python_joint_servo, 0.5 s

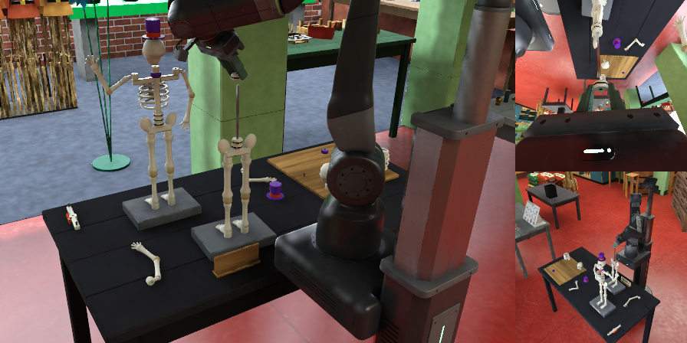R joints -44 11 94 -30 97 127, 394 90 485, 10 -60 -80, 99 17 0, 27. Torso joints 524. Base. Camera -631 731 814, 74 -51 -44, -56 -83 3
arm.servo_j([-0.768, 0.200, 1.642, -0.528, 1.687, 2.214])
arm.gripper.move(0.027)
torso.move(0.524)
base.move(0.000, 0.000, 0.000)

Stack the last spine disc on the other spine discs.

arm.servo_j([-0.764, 0.234, 1.725, -0.520, 1.581, 2.269])
arm.gripper.move(0.000)
